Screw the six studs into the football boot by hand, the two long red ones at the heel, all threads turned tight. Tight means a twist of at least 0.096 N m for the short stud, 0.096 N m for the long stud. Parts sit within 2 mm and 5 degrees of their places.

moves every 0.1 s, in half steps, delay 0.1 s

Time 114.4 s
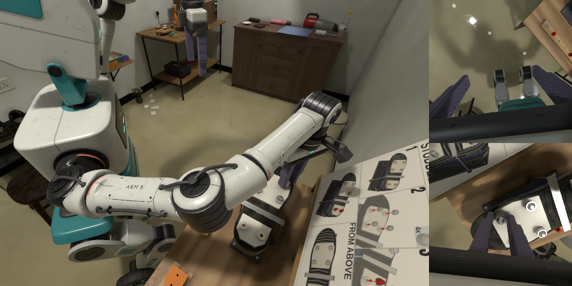C544 R555626334500600500420500441028e496574290 L484572419500600500536500407128e415527436

R501500503500392500500
R500500500500394500494
R500500500500402500500
R500500500500418500500
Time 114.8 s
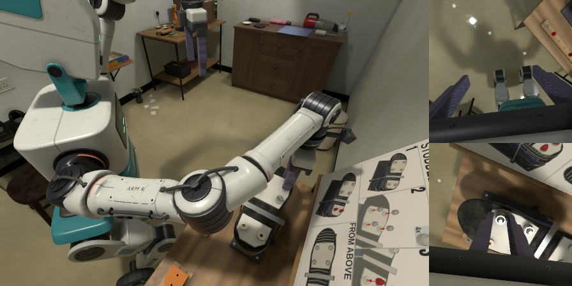C544 R555626335500600500489500401028e496575291 L484572419500600500536500407128e415527436

R500500500500452500500
R500500500500484500500
hold
R500500500500500500491
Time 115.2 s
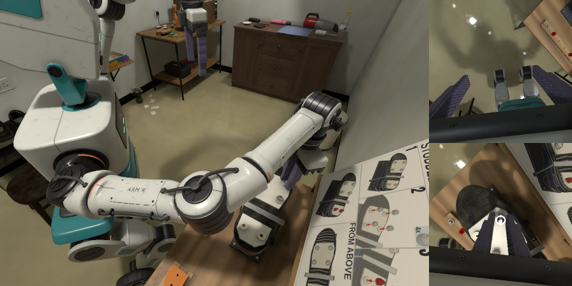C544 R555626335500600500519500402022e496575291 L484572419500600500536500407128e415527436

hold
R500500500
R500500500500502500492
R500500500500502500492
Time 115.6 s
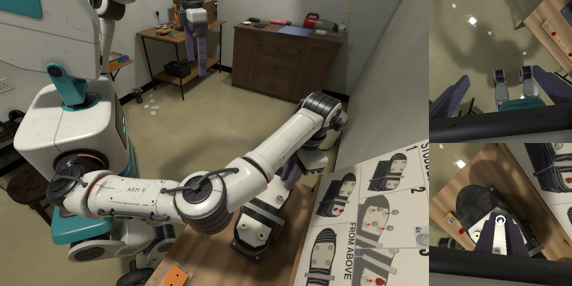C544 R555626335500600500519500402018e496575291 L484572419500600500536500407128e415527436

R500500500500500500500
hold
R500500500500506500500
R500500500500534500500e497492501
R500500500500568500500
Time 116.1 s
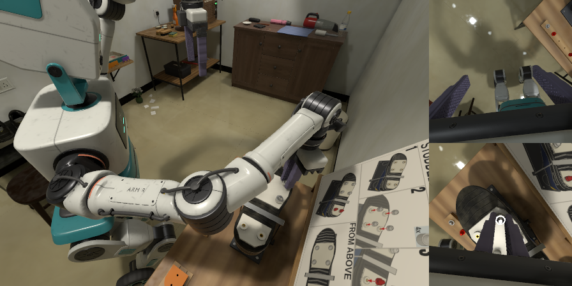C544 R555626335500600500507500400018e496575291 L484572419500600500536500407128e415528436

R500500500500590500500
R500500500500602500500
R500500500500608500500
R500500500500610500500
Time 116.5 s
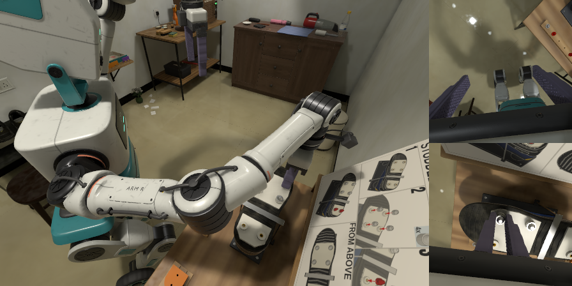C544 R555626334500600500437500422018e496574290 L484572419500600500536500407128e415528436

R500500500500608500500
R500500500500608500500e499490502
R500500500499608502500
R500500500499608502500
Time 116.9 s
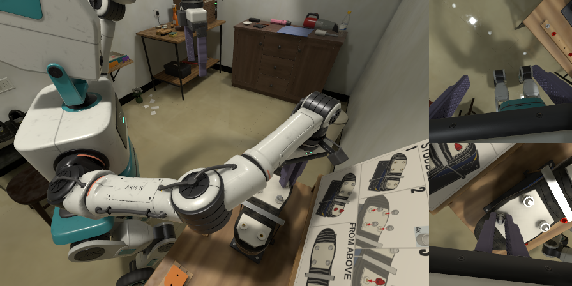C544 R555626334500600500400500495018e496573291 L484572419500600500536500407128e415528436

R500500500500610500500
R502500501500610500500
R502500501500608500500
R502500501500608500500e496488500
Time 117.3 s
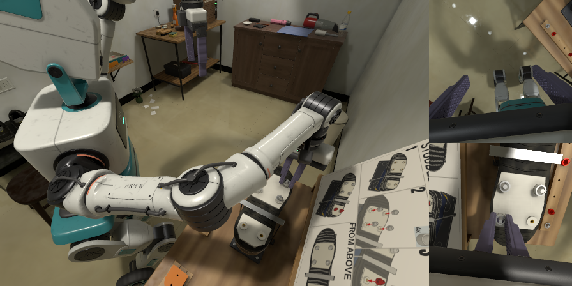C544 R555626334499600500429500571018e495572291 L484572419500600500536500407128e415528436

R502500501500608500500
R502500501498608499500
R502500501498608499500
R502500501500608500500
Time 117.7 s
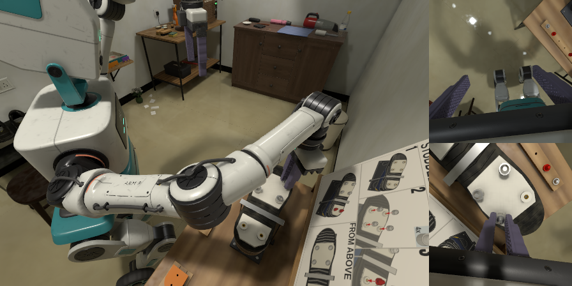C544 R555626335499600500505500600018e495570291 L484572419500600500536500407128e415528436

R503500499500610500500
R503500499498610499500
R503500499498608499500
R503500499498608499500e495490502
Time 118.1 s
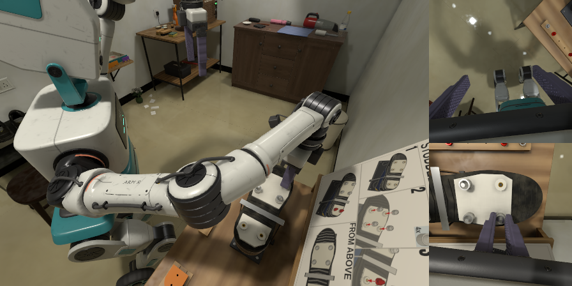C544 R555626335500600500578500563018e495569291 L484572419500600500536500407128e415528436

R501500498498610499500
R501500498500608500500
R501500498500596500500
R501500498499580502510
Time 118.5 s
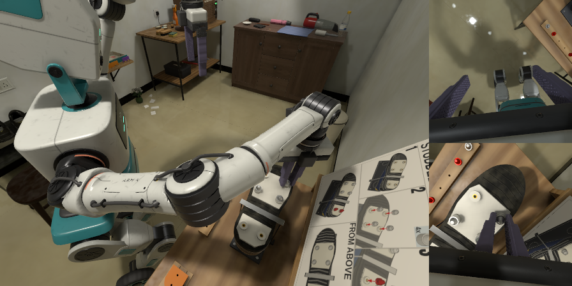C544 R555626335500600501599500488018e494568291 L484572419500600500536500407128e415528436

R501500498499548502500
hold
hold
R500500500500494500500
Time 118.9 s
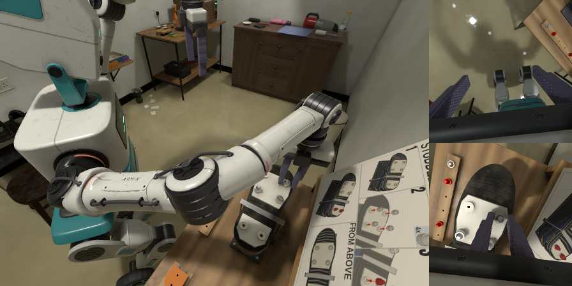C544 R555626334500600500594500467028e494567292 L484572419500600500536500407128e415528436

R499500502500464500500
R499500502500432500500e499498502
R500502500500410500500
R500500500500396500500
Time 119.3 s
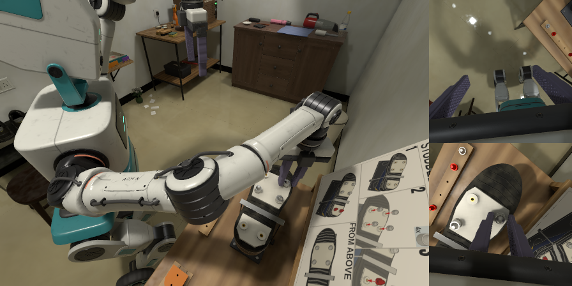C544 R555626335500600500599500512028e494567292 L484572419500600500536500407128e415528436

R500500500500392500500
R500500500501392498500
R500500500501392498500
R501500498500392500500
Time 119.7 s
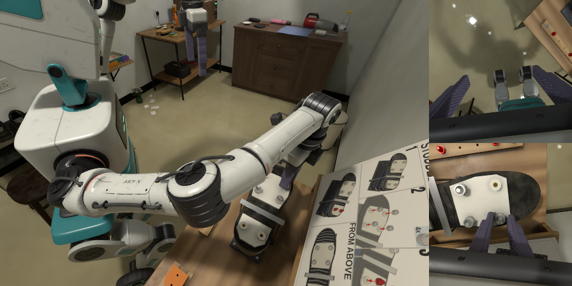C544 R555626335500600500549500587028e495570291 L484572419500600500536500407128e415528436

R500500500500392500500
R500500500500390500500
R500500500500390500500e500502500
R500500500500392500500
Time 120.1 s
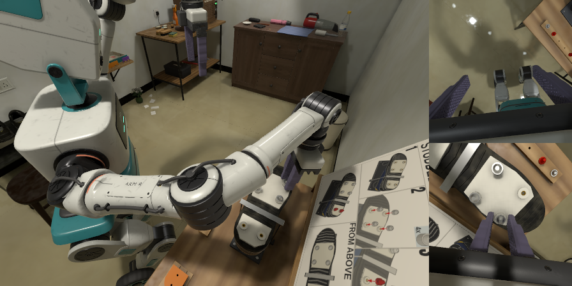C544 R555626334500600500477500597028e495571291 L484572419500600500536500407128e415528436

R500500500500392500500
R500500500500392500500
R500500500502392501500
R500500500502392501500
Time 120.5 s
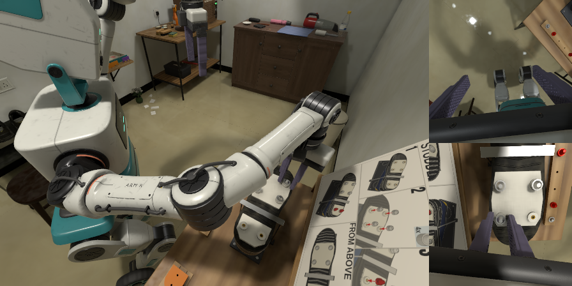C544 R555626335500600500413500548028e496572291 L484572419500600500536500407128e415528436

R500500500501392498500
R500500500500390500500e498500499
R500500500500390500500
R500500500500392500500
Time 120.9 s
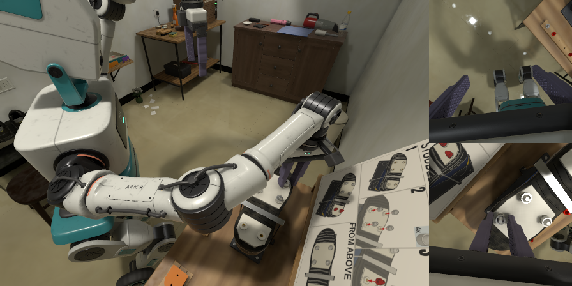C544 R555626335500600500406500467028e496573291 L484572419500600500536500407128e415528436

R500502500500392500500
R500500500500392500500
R500500500500392500500
R500500500500394500494
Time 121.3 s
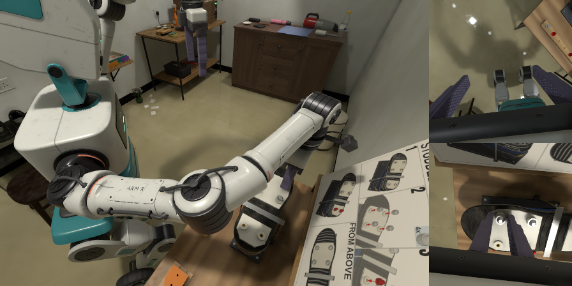C544 R555626334500600500461500408028e496575291 L484572419500600500536500407128e415528436

R500500500500404500500
R500500500500418500500e501496503
R500500500500452500500
hold
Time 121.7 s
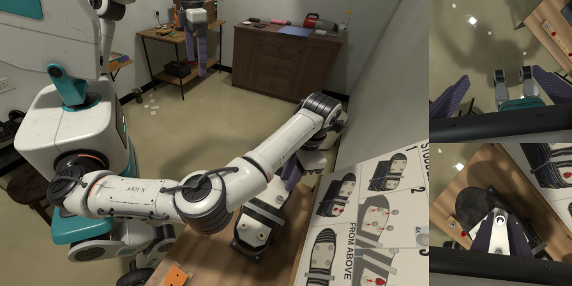C544 R555626334500600500518500402022e496575291 L484572419500600500536500407128e415528436

R500500500500498500500
R500500500500500500491
hold
R500500500500500500492
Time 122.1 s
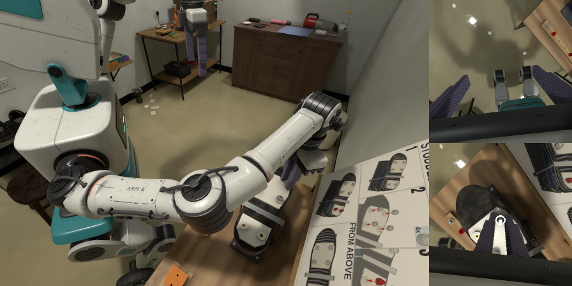C544 R555626335500600500519500402018e496575291 L484572419500600500536500407128e415528436

hold
R500500500500500500492
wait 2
R500500500500532500500
R500500500500566500500
R500500500500588500500
R500500500500602500500
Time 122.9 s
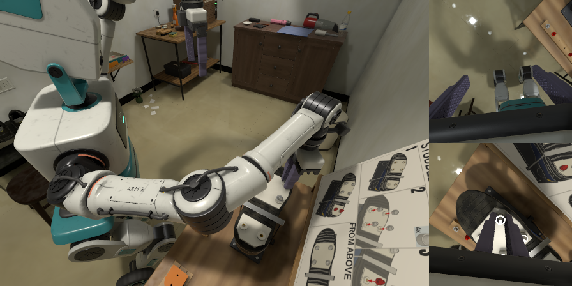C544 R555626334500600500476500403018e496575291 L484572419500600500536500407128e415528436

R500500500500606500500
R500500500500606500500
R500500500500606500500e499490502
R500500500499608502500
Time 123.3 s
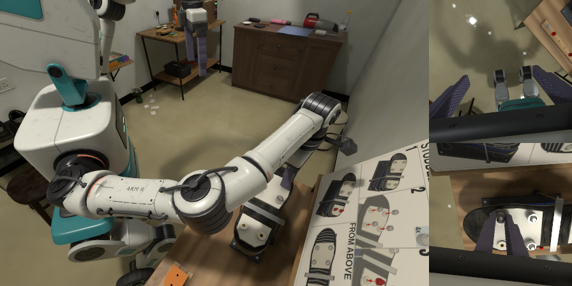C544 R555626334500600500418500442018e496574290 L484572419500600500536500407128e415528436

R500500500499608502500
R500500500500606500500
R500500500500606500500
R500500500500608500500
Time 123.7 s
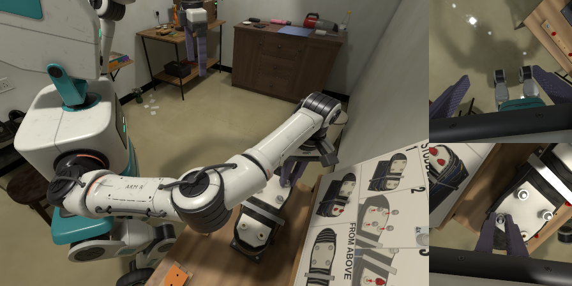C544 R555626334500600500402500521018e496573291 L484572419500600500536500407128e415528436

R500500500500608500500
R502500501500606500500e496488503
R502500501500606500500
R502500501500608500500
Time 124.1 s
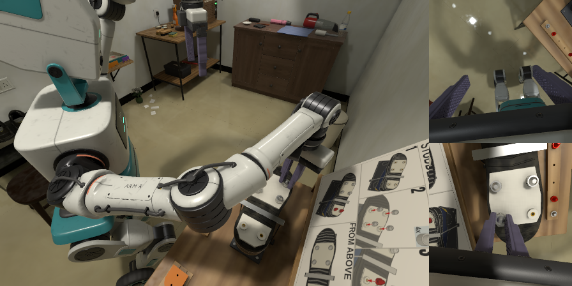C544 R555626334500600500458500591018e495571291 L484572419500600500536500407128e415528436

R500500500500608500500
R500500500500606500500
R501500498500606500500
R503500499500606500500
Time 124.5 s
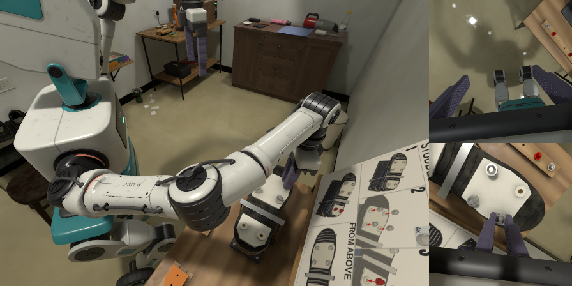C544 R555626335500600500538500592018e495570291 L484572419500600500536500407128e415528436

R501500498499608502500
R501500498499606502500e497488505
R501500498500600500500
R501500498498594499500
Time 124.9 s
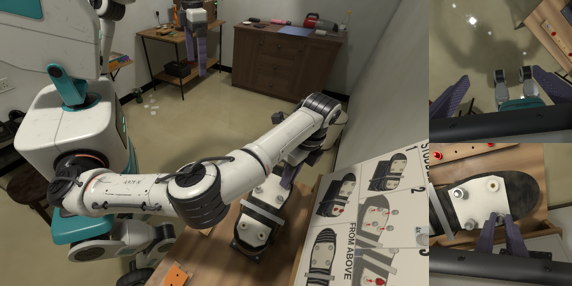C544 R555626335500600501589500546018e494568291 L484572419500600500536500407128e415527436

R500500500499584502500
R499500502499574502500
R502500501500564500500
R502500501500554500500
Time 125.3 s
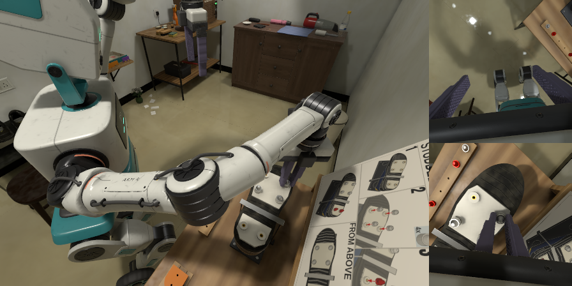C544 R555626334500600500599500487018e494567292 L484572419500600500536500407128e415528436

R500500500500532500500
hold
R500500500500502500500
hold
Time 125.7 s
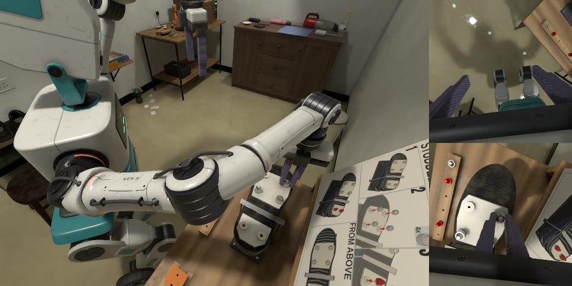C544 R555626334500600500595500468018e494567292 L484572419500600500536500407128e415528436

hold
R500500500500500500517
hold
hold
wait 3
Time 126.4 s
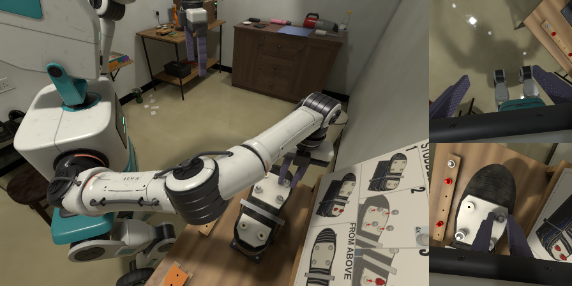C544 R555626334500600500595500467035e494567292 L484572419500600500536500407128e415528436

R500500500500496500500
R500494500500476500500
R500488500500450500500
R500476500500424500500
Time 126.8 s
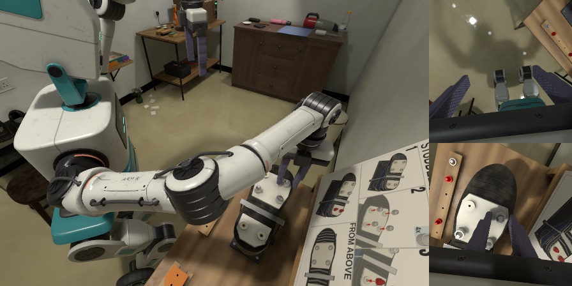C544 R555625334500600500598500480035e494567292 L484572419500600500536500407128e415528436

R500466500500404500500
R495462504500396500500
R489464512500394500500e495484511
R480472526501396498500
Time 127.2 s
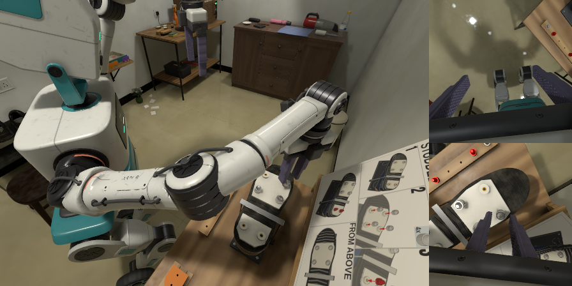C544 R554617336499600500580500560035e494565294 L484572419500600500536500407128e415528436

R469480538501396498500
R462490543500394500500
R458496551500394500500
R457500552500396500500
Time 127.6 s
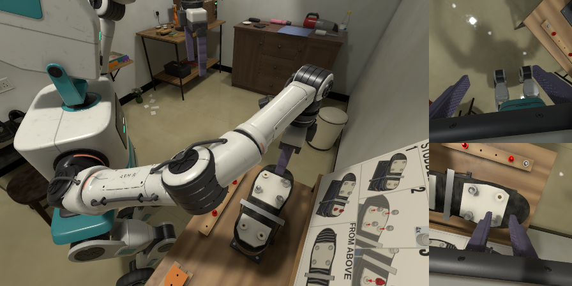C544 R546614345500600500512500599035e493564294 L484572419500600500536500407128e415528436

R456502551500396500500
R456504551501396503500
R456508551501396503500
R458516551500396500500e503504513
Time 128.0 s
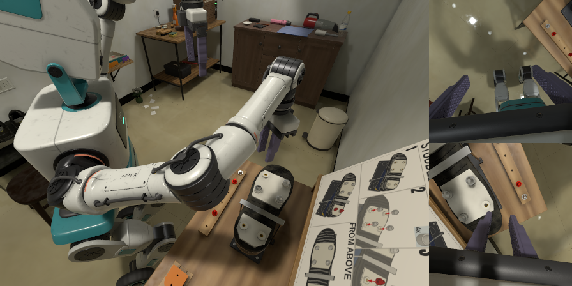C544 R537615356500600500445500583035e494565297 L484572419500600500536500407128e415528436

R460526547500396500500e504508513
R465538543502396501500e510518512
R471550535502396501500
R478558525502396501500
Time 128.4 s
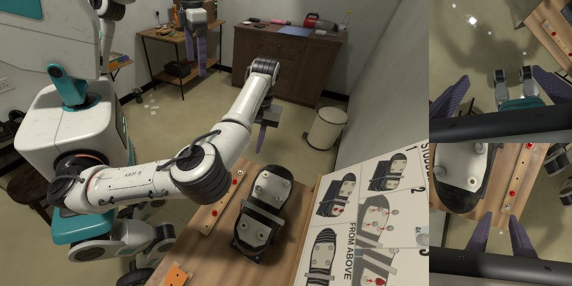C544 R528624366500600500400500507035e496569300 L484572419500600500536500407128e415528436

R484562519500396500500
R491566513500394500500
R495568506501398503500
R497566501501416503500
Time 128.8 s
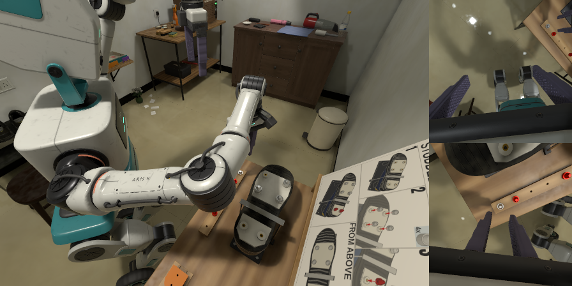C544 R526636369500600500420500440035e499578300 L484572419500600500536500407128e415528436

R500560500500438500500e504524493
R500550500501466498500
R500540500
R500528500
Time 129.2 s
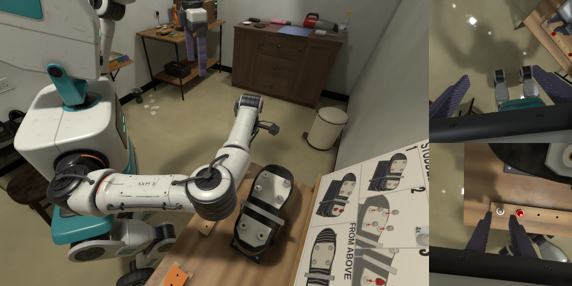C544 R526650369500600500448500414035e500583299 L484572419500600500536500407128e415528436

R500516500
R500508500
hold
hold
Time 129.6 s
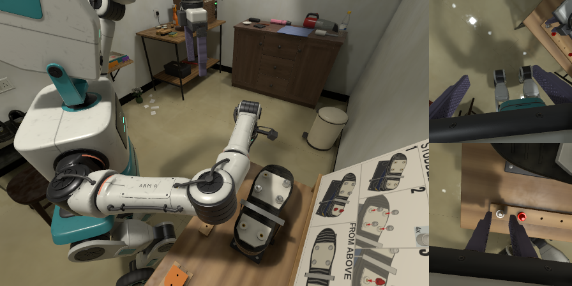C544 R526652369500600500448500415035e500584299 L484572419500600500536500407128e415528436

hold
R500502500
R500508500
R500518500
R500526500
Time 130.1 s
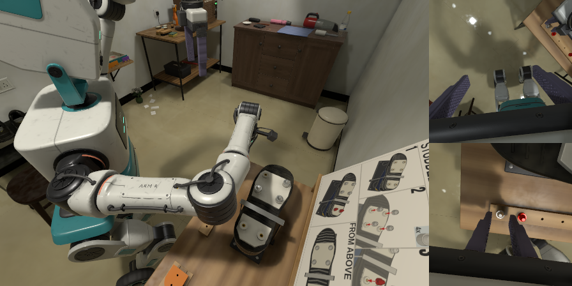C544 R526655369500600500448500415035e500585299 L484572419500600500536500407128e415528436

R501528498
R502526501
R502520501
R500512500500500500478
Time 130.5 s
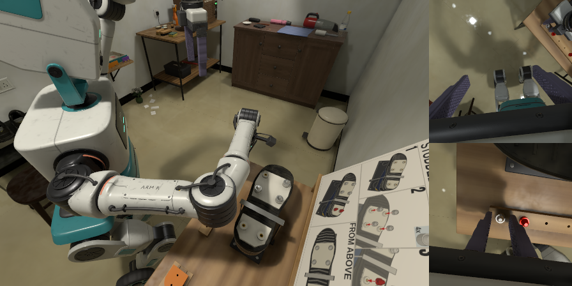C544 R526660369500600500448500415035e500587299 L484572419500600500536500407128e415528436

hold
R500502500
hold
R500498500
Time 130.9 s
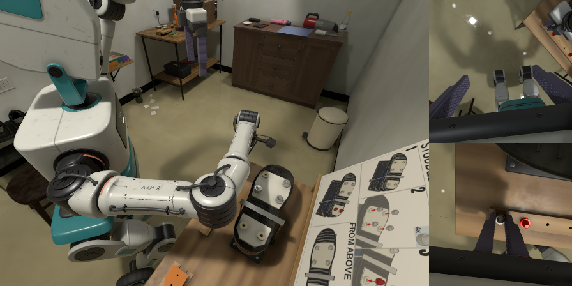C544 R526660369500600500448500415018e500588299 L484572419500600500536500407128e415528436

R500490500
R500476500500500500492
R500452500
R500430500500498500500
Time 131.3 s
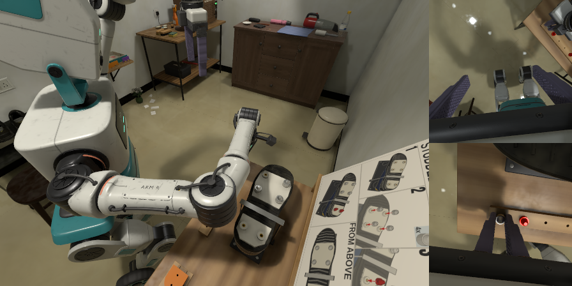C544 R526652369500600500448500415018e500585299 L484572419500600500536500407128e415528436

R500416500500492500500
R500408500499486502500
R501404498499478502500
R502404496500472500500
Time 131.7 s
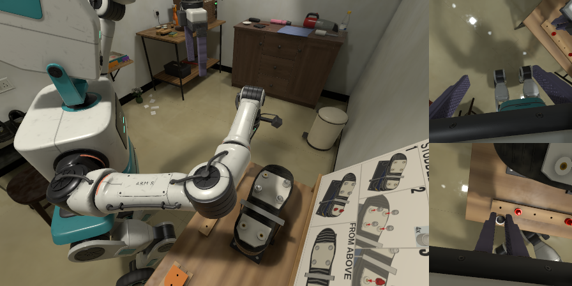C544 R526634369499600501458500409018e499577300 L484572419500600500536500407128e415528436

R507408486498472499500e487454504
R515414474498472499500
R525430455500472500500
R535450437500470500500e487474473
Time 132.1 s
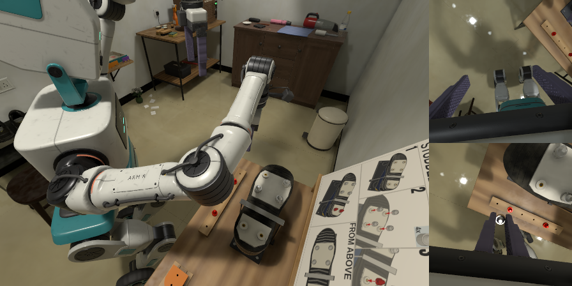C544 R530614361500600501481500402018e496569299 L484572419500600500536500407128e415528436

R543472425500470500500e487482464
R545490422498472499500e492500462
R540506431498472499500e497510467
R532516447498472499500
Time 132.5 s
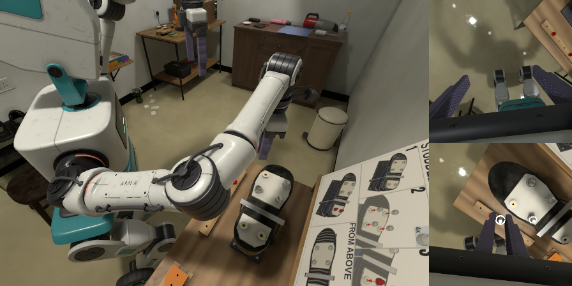C544 R538612347500600500501500400018e494568291 L484572419500600500536500407128e415528436

R517520471500476500500
R507520490500482500500
R501512498
hold
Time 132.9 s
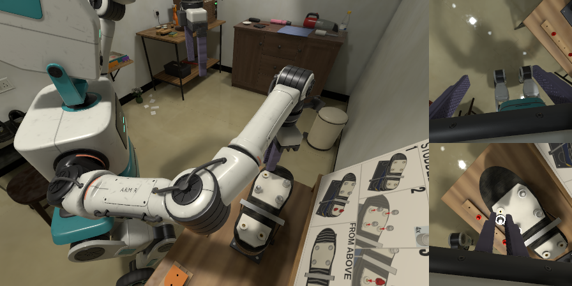C544 R541616343500600500515500401018e494571288 L484572419500600500536500407128e415528436

R500502500500500500500
hold
hold
R500504500
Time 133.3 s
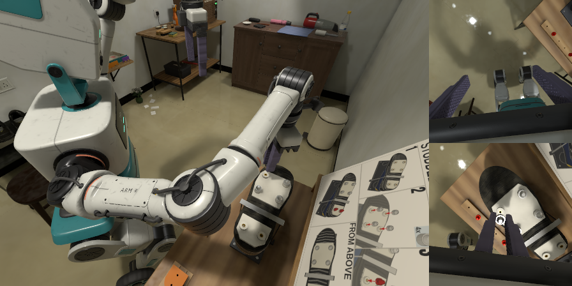C544 R541616343500600500515500401018e494571288 L484572419500600500536500407128e415528436

R500508500
R502512501
R502512501
R500510500
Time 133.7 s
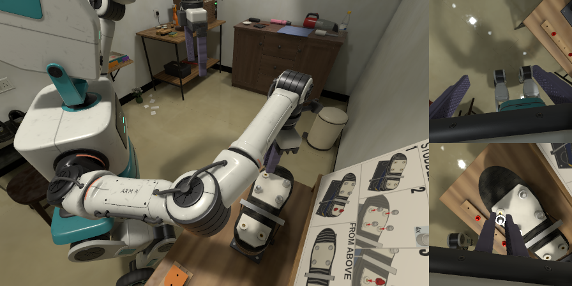C544 R541619343499600500515500401018e495572288 L484572419500600500536500407128e415528436

R500510500
R499512502
R500512500
R500510500
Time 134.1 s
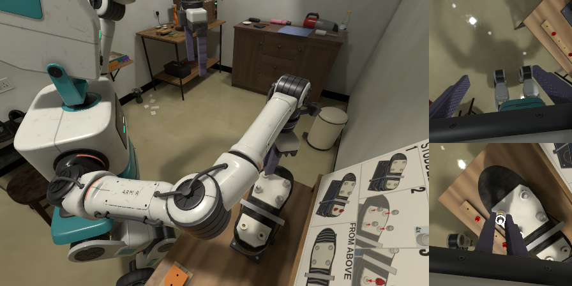C544 R541621343500600500515500401018e495573287 L484572419500600500536500407128e415528436

R500510500
R500512500
R500512500
R500510500
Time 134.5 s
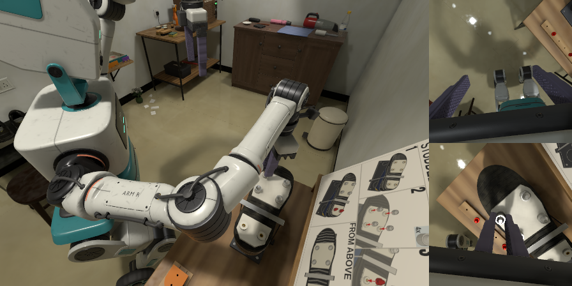C544 R541624343500600500515500401018e495574287 L484572419500600500536500407128e415528436

R500510500
R500510500
R500512500
R500512500
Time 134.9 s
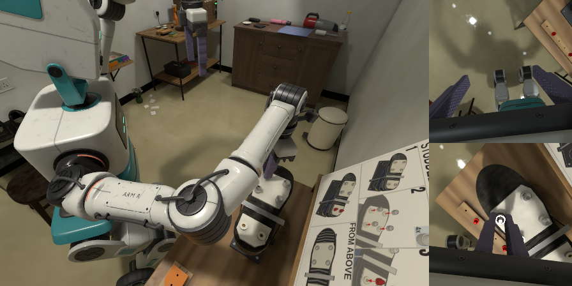C544 R541625343500600500515500401018e495575286 L484572419500600500536500407128e415528436

hold
R500500500
hold
hold
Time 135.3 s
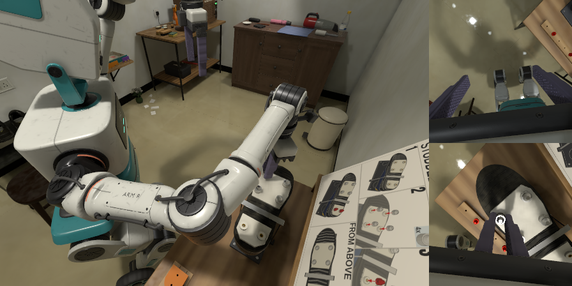C544 R541625343500600500515500401018e495575286 L484572419500600500536500407128e415528436

hold
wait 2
R500500500500520500500
R500500500500544500500
R500500500500572500500
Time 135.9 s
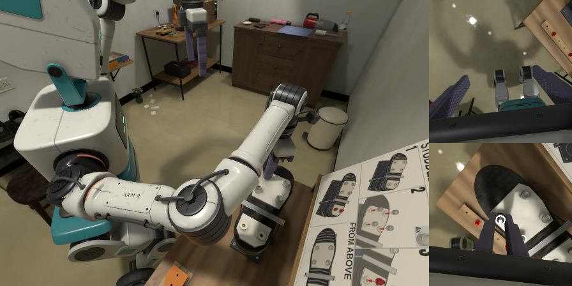C544 R541625343500600500498500400018e495575286 L484572419500600500536500407128e415528436

R500500500500596500500
R500500500500606500500
R502500501500608500500e497488501
R502500501500610500500
